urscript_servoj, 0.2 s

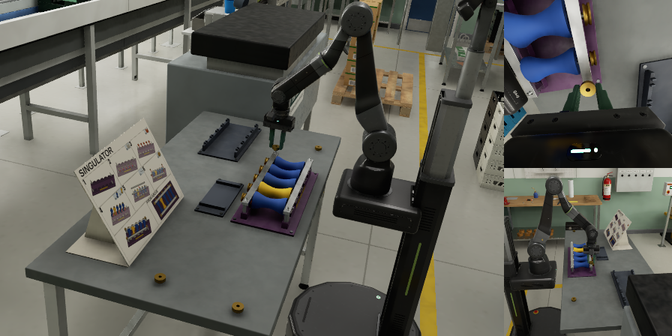R joints -4 27 108 0 45 -81, 433 -37 106, 0 0 -100, 100 -9 0, 29. Torso joints 484. Base. Camera 82 1790 916, 21 -87 -44, -96 -28 9
servoj([-0.0738, 0.4706, 1.8862, 0.0048, 0.7868, -1.4093])
rq_move(188)
set_torso([0.484])
set_base([0.000, 0.000, 0.0000])

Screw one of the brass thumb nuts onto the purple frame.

servoj([-0.0729, 0.4926, 1.8964, 0.0043, 0.7526, -1.4100])
rq_move(255)
set_base([0.000, 0.000, 0.0001])
